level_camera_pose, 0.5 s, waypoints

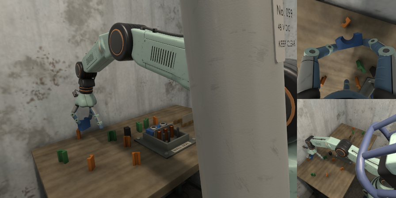R -320 292 816, -18 98 9, 90 12 41, 113, tips 0 -31 145, 46 23 147, -96 56 128. Base. Camera 397, -1 24 97, 100 6 0
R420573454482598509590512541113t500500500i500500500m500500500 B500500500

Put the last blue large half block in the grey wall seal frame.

R446565452485598512596511527098t500506498i493493500m499501498
